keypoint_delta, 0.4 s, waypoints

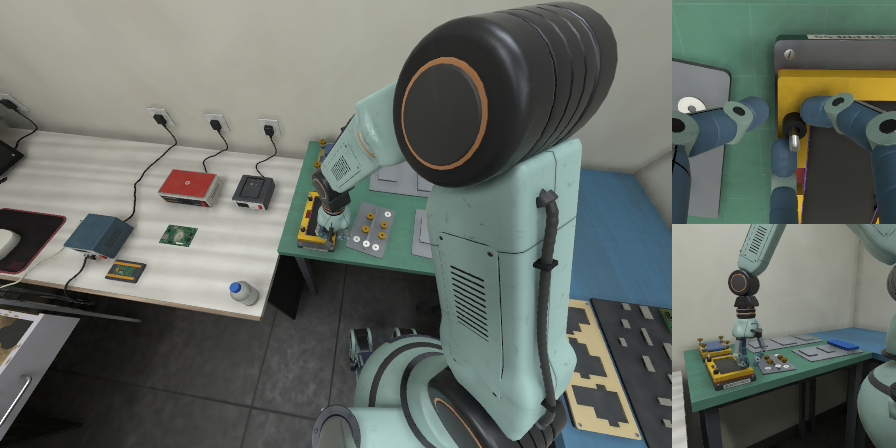R -5 635 322, 0 100 0, -79 0 62, 24, tips 0 -20 146, 18 10 146, -18 10 146. Base. Camera 1503, 0 87 49, 100 0 0

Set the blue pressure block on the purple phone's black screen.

R505470499520500484479500517t500481500i516509500m484509500 B500500500
